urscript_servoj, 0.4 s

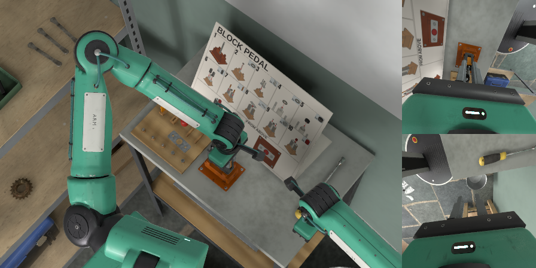R joints 122 41 -110 127 -69 78 -11, 426 -145 203, -1 1 -100, 100 0 -1, 29. L joints -54 146 50 125 107 -61 -12, 455 151 130, 0 0 -100, -100 -3 0, 13. Torso joints 605. Base. Camera -24 -319 1857, 26 31 -91, 65 -75 -7
servoj([2.1260, 0.7220, -1.9186, 2.2204, -1.2072, 1.3531, -0.1872]) # right
rq_move(188) # right
servoj([-0.9365, 2.5466, 0.8812, 2.1775, 1.8627, -1.0561, -0.2117]) # left
rq_move(225) # left
set_torso([0.605])
set_base([0.000, 0.000, 0.0000])

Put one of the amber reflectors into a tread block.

servoj([-0.9378, 2.5452, 0.8798, 2.1769, 1.8617, -1.0554, -0.2135]) # left
rq_move(202) # left
set_base([0.000, 0.000, -0.0001])
